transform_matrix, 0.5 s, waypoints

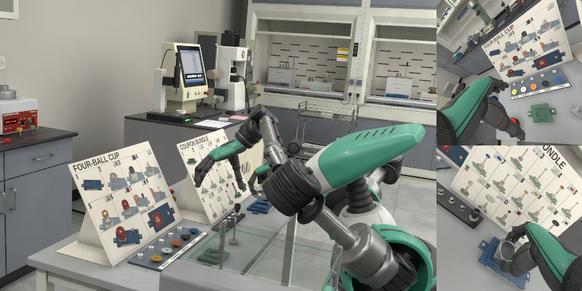R 344 -570 68, 1 0 -100, 96 -28 1, 43, tips 15 17 124, 24 74 126, 6 74 125, -10 42 56, -22 42 51. L 490 -84 234, 0 0 -100, -100 0 0, 96, tips 15 12 123, 21 -106 124, 4 -106 125, -13 -107 122, -28 -104 102. Base. Camera 448 1215 612, 4 -98 -20, -100 -6 7
right matrix: 0.280 0.960 0.012 0.344 0.960 -0.280 0.004 -0.570 0.007 0.010 -1.000 0.068; gripper: 0.043; thumb: 0.015 0.017 0.124; index: 0.024 0.074 0.126; middle: 0.006 0.074 0.125; ring: -0.010 0.042 0.056; little: -0.022 0.042 0.051
left matrix: 0.000 -1.000 -0.001 0.490 -1.000 0.000 0.001 -0.084 -0.001 0.001 -1.000 0.234; gripper: 0.096; thumb: 0.015 0.012 0.123; index: 0.021 -0.106 0.124; middle: 0.004 -0.106 0.125; ring: -0.013 -0.107 0.122; little: -0.028 -0.104 0.102
base: 0.000 0.000 0.000

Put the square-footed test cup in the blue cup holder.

right matrix: 0.332 0.943 0.007 0.343 0.943 -0.332 -0.003 -0.578 0.000 0.007 -1.000 0.050; gripper: 0.028; thumb: 0.017 0.039 0.119; index: 0.023 0.062 0.123; middle: 0.005 0.063 0.121; ring: -0.010 0.041 0.057
left matrix: 0.001 -1.000 -0.001 0.490 -1.000 -0.001 0.000 -0.083 0.000 0.001 -1.000 0.233
